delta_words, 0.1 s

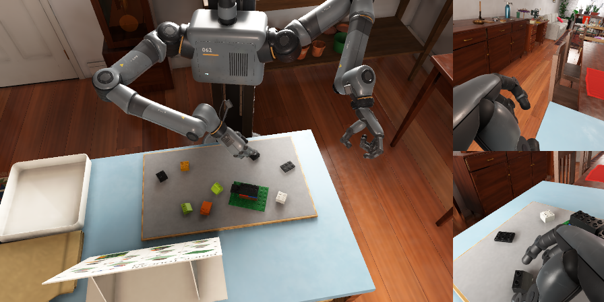R 56 962 738, 52 78 35, 45 10 -89, 26, tips 16 17 123, 26 76 125, 6 44 75, -13 40 67. L 365 788 575, -44 74 -51, -76 0 65, 26, tips 17 -17 107, 27 -75 109, 6 -44 74, -13 -40 67. Base. Camera 1029, -2 80 60, 100 3 0

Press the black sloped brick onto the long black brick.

R near 1 tipaway 0 open 1t500500500i500500500m500500499r500500500 L right 0 tipaway 0 close 1t500500500i500499500m500500500r500500500 B500500500
